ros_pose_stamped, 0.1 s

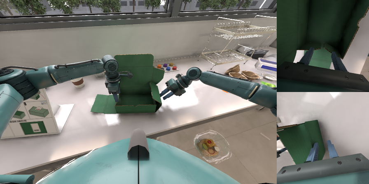R 488 -151 894, -1 61 -79, 2 -79 -61, 30. L 478 124 913, 0 0 -100, -100 -3 0, 59. Base. Head 0 46. Camera 108 0 1324, 70 0 -72, 0 -100 0
right_pose: {position: {x: 0.4876, y: -0.1512, z: 0.8936}, orientation: {x: -0.947, y: -0.011, z: 0.000, w: 0.321}}
right_gripper: {position: 0.0296}
left_pose: {position: {x: 0.4779, y: 0.1241, z: 0.9128}, orientation: {x: 0.716, y: -0.698, z: 0.001, w: 0.000}}
left_gripper: {position: 0.0593}
base: {forward: 0.0000, left: 0.0000, turn_left: 0.000}
head: {pan: 0.001, tilt: 0.800}

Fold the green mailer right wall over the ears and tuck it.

right_pose: {position: {x: 0.4888, y: -0.1394, z: 0.9062}, orientation: {x: -0.937, y: -0.011, z: 0.000, w: 0.350}}
right_gripper: {position: 0.0621}
left_pose: {position: {x: 0.4774, y: 0.1251, z: 0.8981}, orientation: {x: 0.717, y: -0.697, z: -0.004, w: 0.003}}
left_gripper: {position: 0.0606}
base: {forward: 0.0000, left: -0.0002, turn_left: 0.000}
